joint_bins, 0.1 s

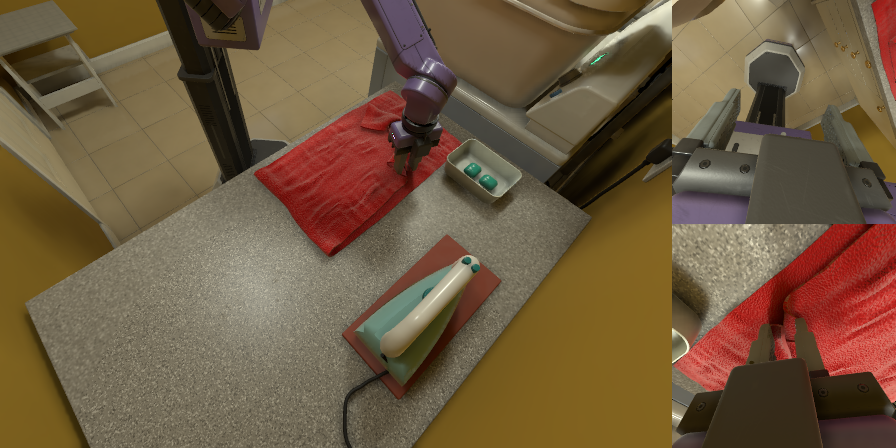R joints 131 6 -39 82 52 -66 38, 520 -505 29, 6 2 -100, -94 -33 -6, 26. L joints 140 13 85 87 96 122 -147, 358 -28 310, 0 0 -100, 0 -100 0, 94. Torso joints 721. Camera 351 -990 586, 2 49 -87, 100 5 5

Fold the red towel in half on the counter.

128 128 128 128 128 128 128 49 128 128 128 128 128 128 128 255 128
